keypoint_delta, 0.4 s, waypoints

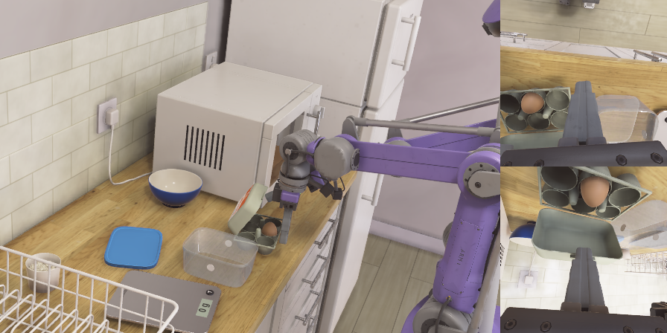R 144 730 1423, -82 57 -4, 5 0 -100, 0. L 178 774 1302, 0 100 0, -20 0 -98, 0. Camera 1771, 5 42 91, 99 -12 0

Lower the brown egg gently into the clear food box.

R408477526517523490522523481 L465471422501499499501499499
